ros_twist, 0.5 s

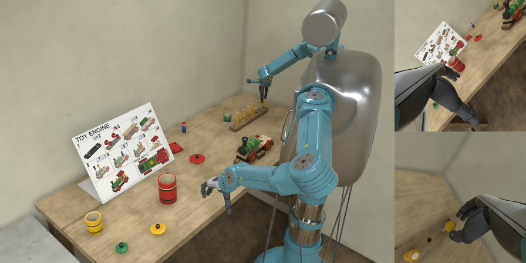R 393 -613 98, 0 0 -100, 11 -99 0, 38, tips 15 20 124, 22 73 125, 4 73 125. L 285 376 175, 1 0 -100, -89 45 -1, 96, tips 15 12 123, 21 -106 124, 4 -106 125. Base. Camera -63 1315 1092, 35 -77 -53, -91 -41 -1

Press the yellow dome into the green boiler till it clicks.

right_twist: {linear: {x: 0.001, y: 0.000, z: -0.040}, angular: {x: 0.00, y: 0.00, z: 0.00}}
right_gripper: {position: 0.039}
right_thumb: {thumb_x: 0.000, thumb_y: 0.000, thumb_z: 0.000}
right_index: {index_x: 0.000, index_y: 0.000, index_z: 0.000}
right_middle: {middle_x: 0.000, middle_y: 0.000, middle_z: 0.000}
left_twist: {linear: {x: 0.000, y: 0.000, z: 0.000}, angular: {x: 0.00, y: 0.00, z: 0.00}}
left_gripper: {position: 0.096}
left_thumb: {thumb_x: 0.000, thumb_y: 0.000, thumb_z: 0.000}
left_index: {index_x: 0.000, index_y: 0.000, index_z: 0.000}
left_middle: {middle_x: 0.000, middle_y: 0.000, middle_z: 0.000}
cmd_vel: {linear: {x: 0.000, y: 0.000}, angular: {z: 0.000}}
